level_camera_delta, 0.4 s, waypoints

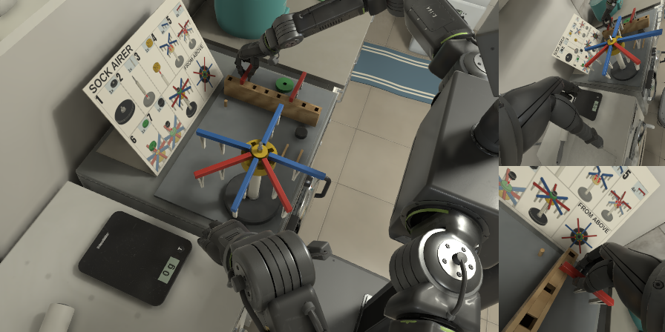R 49 855 895, -2 100 -4, -92 -1 39, 7, tips 12 30 105, 20 50 106, 5 50 105, -9 34 53, -18 33 48. L 21 595 219, 4 100 -8, 50 -8 -86, 81, tips 13 10 103, 18 -89 104, 3 -90 105, -11 -90 102, -24 -88 86. Base. Camera 939, 6 83 55, 100 -7 0

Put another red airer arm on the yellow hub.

R499430475500493497493t501514495i498492497m500495498r500500498l500500497 L500500500t500500500 B500500500
